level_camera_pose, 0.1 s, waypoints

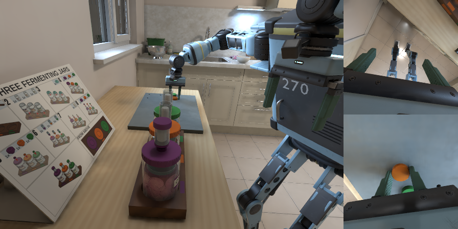R 34 364 1058, -1 100 0, -100 -1 3, 39. L 267 152 376, 0 100 0, -37 0 93, 110. Base. Camera 396, 2 41 91, 100 -5 0
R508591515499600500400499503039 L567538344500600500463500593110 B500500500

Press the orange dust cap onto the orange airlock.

R508584511500600499400500503000 L567538344500600500462500593110 B499500500
